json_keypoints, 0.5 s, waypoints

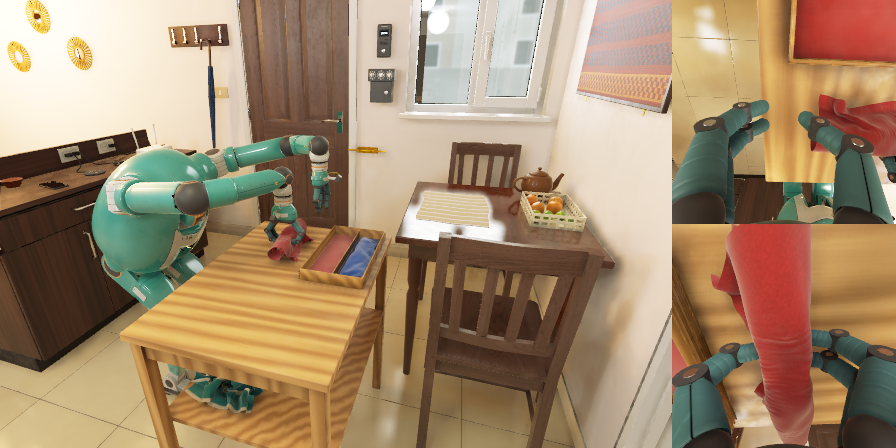R 544 -33 801, -1 0 -100, -100 -2 1, 36, tips 0 -29 130, 12 27 131, -12 22 129. L 601 175 868, 1 0 -100, -1 -100 0, 32, tips 0 25 145, 12 -24 147, -12 -24 146. Base. Camera 1073 -1063 1356, -29 87 -39, 95 31 -1
{"right": {"points": [546.2, -33.3, 921.4, 572.7, -32.8, 801.1, 516.3, -33.8, 801.9], "thumb": [0.0, -29.0, 129.5], "index": [11.5, 27.4, 131.0], "middle": [-11.5, 21.5, 129.4]}, "left": {"points": [599.3, 175.1, 987.9, 600.4, 149.3, 867.9, 600.7, 201.1, 867.9], "thumb": [0.0, 24.8, 145.3], "index": [11.5, -24.2, 146.6], "middle": [-11.5, -24.0, 146.2]}, "base": [0.0, 0.0, 0.000]}

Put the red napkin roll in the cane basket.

{"right": {"points": [550.4, -36.8, 945.2, 566.7, -36.6, 824.5, 524.9, -37.0, 826.0], "thumb": [0.0, -21.3, 127.1], "index": [11.5, 18.1, 128.2], "middle": [-11.5, 18.7, 128.3]}, "left": {"points": [599.3, 175.1, 987.9, 600.3, 149.2, 867.9, 600.6, 201.2, 868.0], "index": [11.5, -24.3, 146.7], "middle": [-11.5, -24.1, 146.2]}, "base": [0.2, -0.2, 0.000]}
